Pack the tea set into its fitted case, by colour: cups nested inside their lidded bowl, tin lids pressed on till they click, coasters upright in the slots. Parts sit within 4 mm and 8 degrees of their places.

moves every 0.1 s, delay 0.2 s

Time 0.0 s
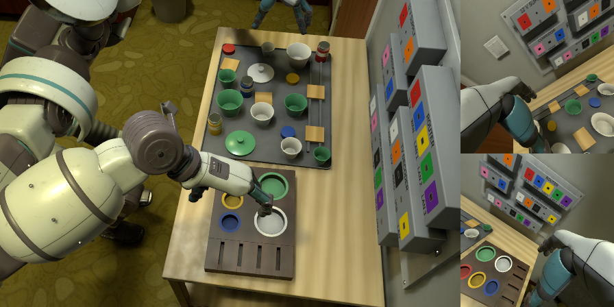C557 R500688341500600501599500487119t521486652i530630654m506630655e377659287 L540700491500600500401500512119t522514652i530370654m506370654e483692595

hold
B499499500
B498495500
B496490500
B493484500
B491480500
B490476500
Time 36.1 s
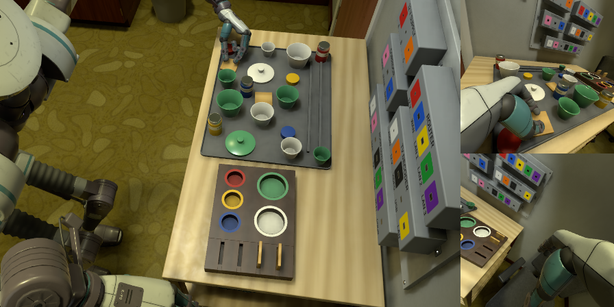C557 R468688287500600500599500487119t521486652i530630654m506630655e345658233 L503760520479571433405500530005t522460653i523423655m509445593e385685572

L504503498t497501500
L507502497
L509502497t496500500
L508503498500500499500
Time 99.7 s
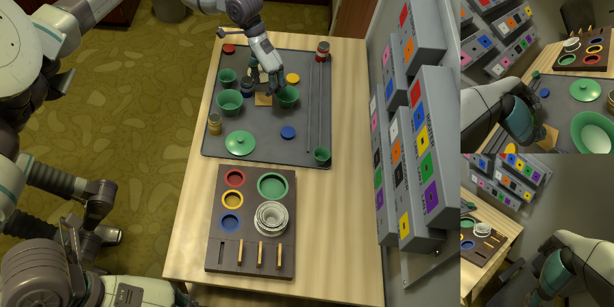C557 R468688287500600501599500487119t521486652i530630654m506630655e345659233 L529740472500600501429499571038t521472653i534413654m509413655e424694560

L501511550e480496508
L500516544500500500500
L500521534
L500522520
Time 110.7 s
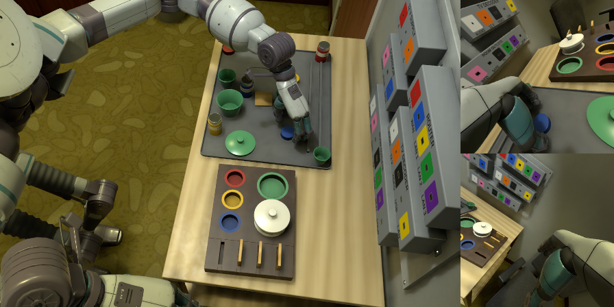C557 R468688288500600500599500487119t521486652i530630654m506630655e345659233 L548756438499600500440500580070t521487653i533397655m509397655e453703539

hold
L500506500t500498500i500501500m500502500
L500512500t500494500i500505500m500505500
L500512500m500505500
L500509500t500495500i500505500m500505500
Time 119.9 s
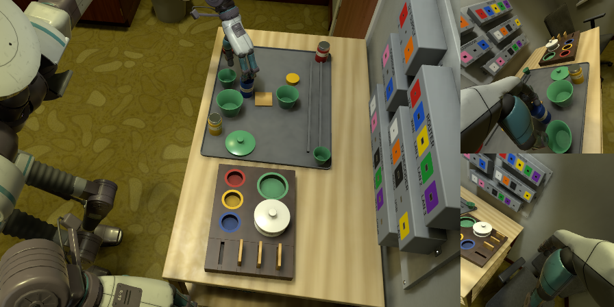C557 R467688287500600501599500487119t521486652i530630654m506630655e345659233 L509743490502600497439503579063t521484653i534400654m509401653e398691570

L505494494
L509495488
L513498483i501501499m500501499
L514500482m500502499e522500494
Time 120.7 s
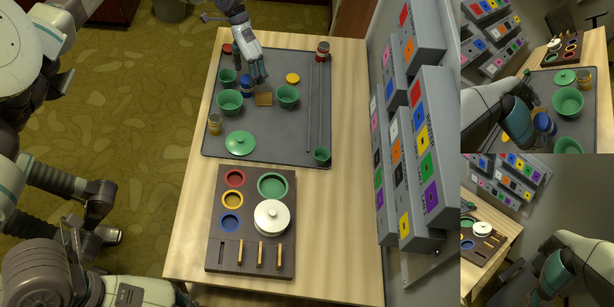C557 R468688287500600500599501487119t521486652i530630654m506630655e345658233 L516741482499600500439499579064t521484653i534400654m509400654e409692567

hold
hold
L500506500t500498500i500502500m500502500
L500512501t500495500i500505500m500505500
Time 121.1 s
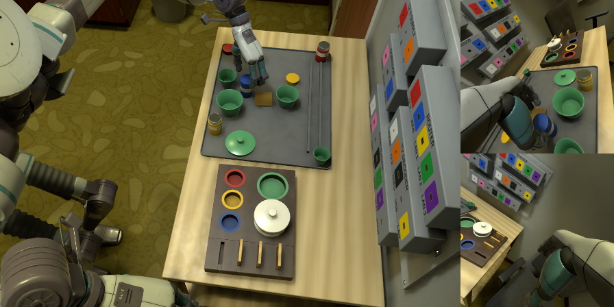C557 R468688288500600500599500487119t521486652i530630654m506630655e345659233 L516742482499600500439499579064t521484653i534400654m509400654e409693567

L499513501m500505500
L499511501t500496500i500505500m500505500
L500506500t500496500i500504500m500505500
Li500504500m500505500
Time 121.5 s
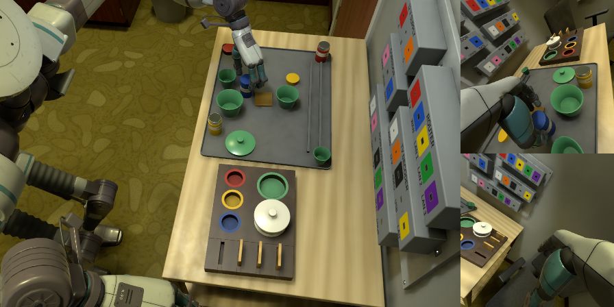C557 R468688288500600500599500487119t521486652i530630654m506630655e345659233 L516746482499600500439499579055t522480653i534404654m509404654e409693567

Lt500497500i500504500m500505500
L500500500t500496500i500504500m500505500
Li500504500m500505500
Lt500496500i500504500m500505500
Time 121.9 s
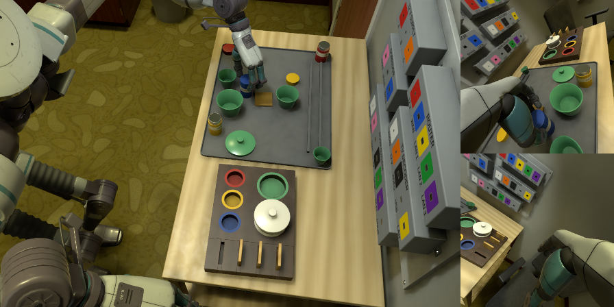C557 R468688287500600500599500487119t521486652i530630654m506630655e345659233 L516747482499600500439499579047t522477653i534409654m509410654e409693567

Lt500501500i500504500m501500500
Lm500499500
Li500503501
Li500503501
Li500504500
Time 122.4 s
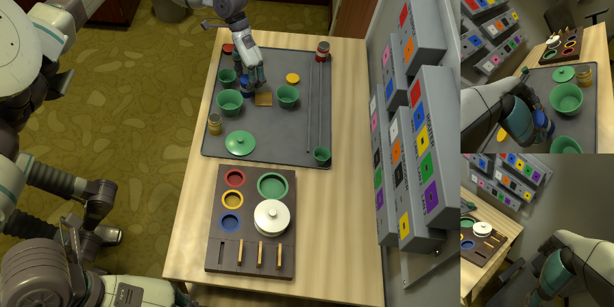C557 R468688287500600500599500487119t521486652i530630654m506630655e345659233 L516747482499600500439500579042t522476653i534414654m509412655e409693567

Lt500496500i500501499m500502499
Lt500492499i499502499m500504499
Lt500489499i499503499m500505499
Li499505499m500505499
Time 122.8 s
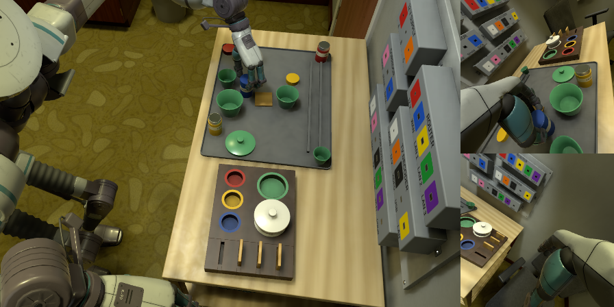C557 R468688287500600500599500487119t521486652i530630654m506630655e345659233 L516747482499600500439500579041t522476653i534416655m509412654e409693567

Lt500493499i500504499m500504499
hold
L500499500
L500493500
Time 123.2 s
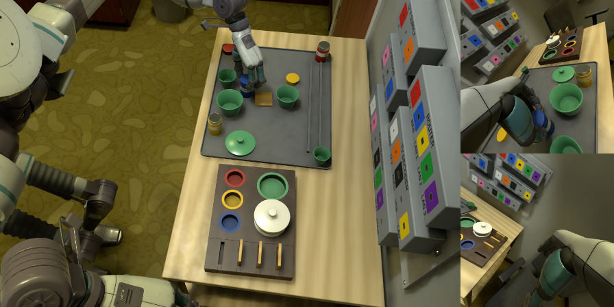C557 R468688287500600500599500487119t521486652i530630654m506630655e345659233 L516747482499600500439499579039t521474653i534416654m509413655e409693567

L500485499
L500474497
L499465492501500501500t501492499
L499463482501500502500t501491498m500505498
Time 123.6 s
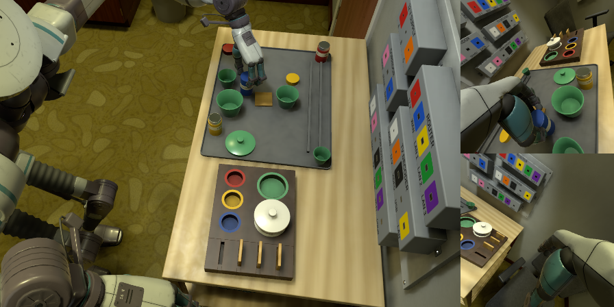C557 R468688288500600500599500487119t521486652i530630654m506630655e345659233 L516743482500600500439500579039t521475653i534417654m509413654e409693567

L498467472t501489498i499504499
L497477460501500502500i499505499
L496487452501500503500e532497486
L496495447e534498484
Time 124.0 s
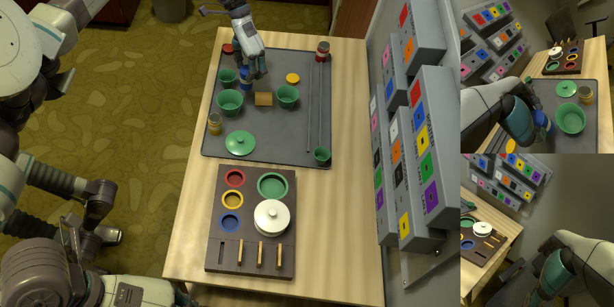C557 R468688288500600500599500487119t521486652i530630654m506630655e345658233 L515728473498600501439498579039t522474653i534416654m509413654e415692564

L496498445500500502500e535499482
L495500445500500502500e537498478
L495500446500500502500
L495501446500500502500
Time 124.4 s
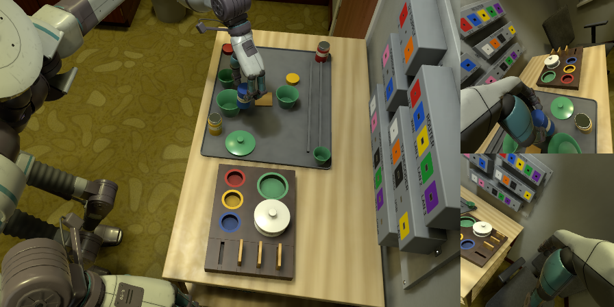C557 R468688287500600500599501487119t521486652i530630654m506630655e345659234 L513725449494600502439495579039t522474653i534417654m509413654e430691557

L495501446501501502500
L495500445501501502500e538497469
L495500445500500502500e537496466
L495499446500500502500e535496465
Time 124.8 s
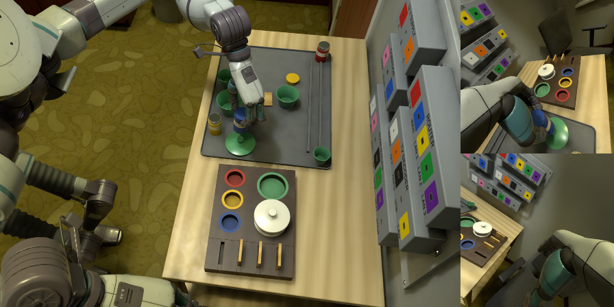C557 R468688288500600500599501487119t521486652i530630654m506630655e345658233 L511726425491599504440491579039t522474653i534417654m509413654e446691545

L495499446500500502500e534497463
L496500445500500502500e534496458
L496501445500500502500e532496456
L495501446500500501500e529498456
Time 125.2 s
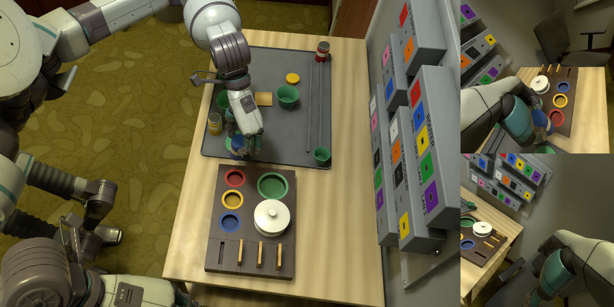C557 R468688288500600500599501487119t521486652i530630654m506630655e345658234 L508726401487599504440489579039t522474653i534417654m509413654e462689529

L495503447500500501500e527499454
L495506446500500502500e525499452
L496509447500500502500e522500453
L496514454500500501500e517503459
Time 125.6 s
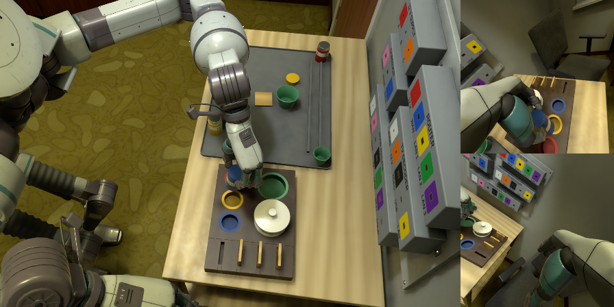C557 R468688287499600500599501487119t521486652i530630654m506630655e345658234 L506726380484599505441486579039t522474653i534417654m509413654e476688509

L497518464500500501500
L498519480
L499518493
L500510500
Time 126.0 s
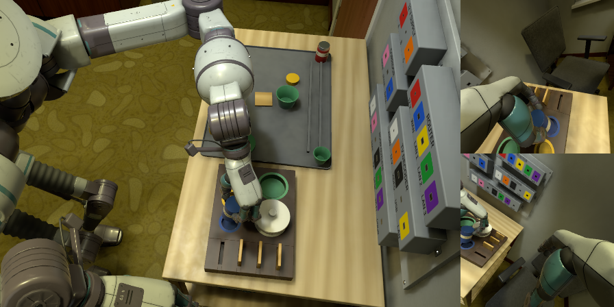C557 R468688287500600500599500487119t521486652i530630654m506630655e345658233 L504733358481598507441483579039t522474653i534417654m509413654e483689491

Lt500493499i500503499m500504499
hold
L500500500
hold
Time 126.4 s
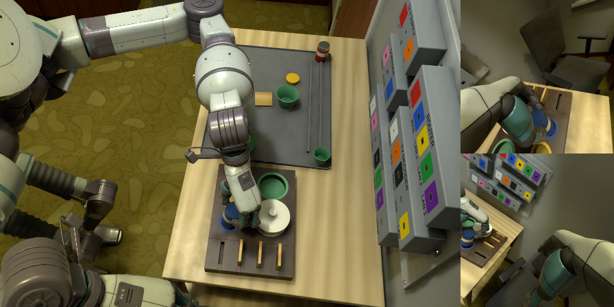C557 R468688288500600500599500487119t521486652i530630654m506630655e345659233 L504737358481598506441484579039t522474653i534416654m509413654e484692489

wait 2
L500502499501500500500
L500504499501500499500
L500505499
L500505500
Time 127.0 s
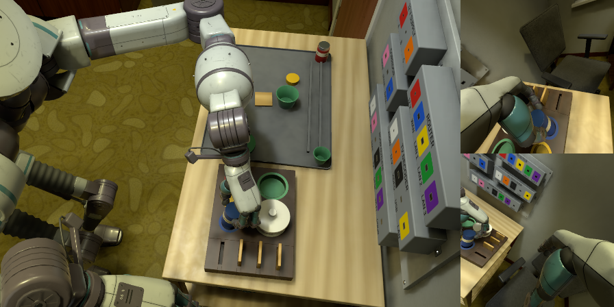C557 R468688288500600500599500487119t521486652i530630654m506630655e345659233 L504738358481598506441484579039t522474653i534416654m509413654e484692489

L500504500
L501503500t501491499i499503500
L501503500t501490499m499505499
L501503500t501489498i499504499m499506498
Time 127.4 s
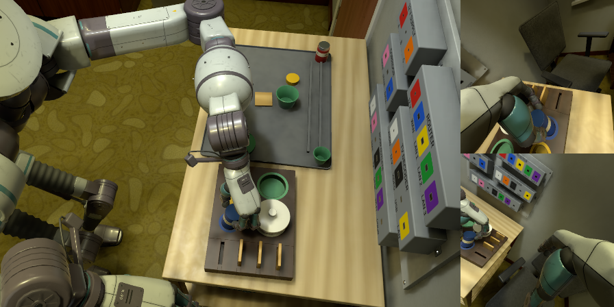C557 R468688287500600500599500487119t521486652i530630654m506630655e345659233 L504739358482598507441484579039t522474653i534416654m509413654e484693489

L500503500500500499500i499505499
L499503500499500497500t501488498i499507499m500508498
L497503501499500495500
L494504502498500493500e497498509
